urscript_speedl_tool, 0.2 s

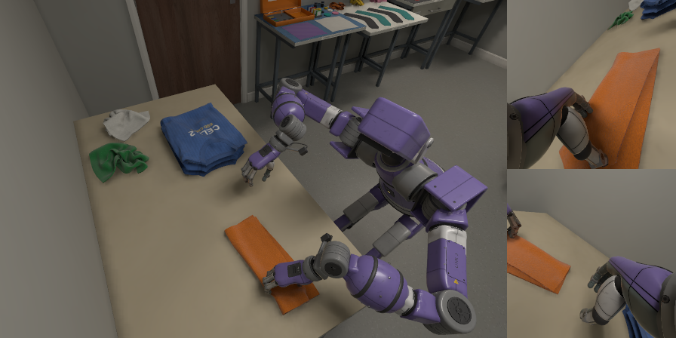R 28 777 677, -15 98 -9, -86 -17 -47, 41, tips 15 19 124, 21 75 126, 4 75 125, -13 75 122. L 107 875 352, -3 100 -1, 100 3 -2, 77, tips 15 1 124, 21 -91 125, 4 -90 125, -13 -92 122. Base. Camera 1697, 1 73 69, 100 -2 0

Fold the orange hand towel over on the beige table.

speedl(in_tool([0.000, 0.000, 0.000, 0.00, 0.00, 0.00]), a=5) # right
rq_move(147) # right
set_thumb([0.000, 0.000, 0.000]) # right
set_index([0.000, 0.000, 0.000]) # right
set_middle([0.000, 0.000, 0.000]) # right
set_ring([0.000, 0.000, 0.000]) # right
speedl(in_tool([-0.005, 0.016, -0.003, 0.00, 0.00, 0.00]), a=5) # left
rq_move(19) # left
set_thumb([-0.001, 0.014, 0.000]) # left
set_index([0.000, -0.012, 0.000]) # left
set_middle([0.000, -0.022, 0.000]) # left
set_ring([0.000, -0.016, 0.000]) # left
set_base([0.000, 0.000, 0.00])
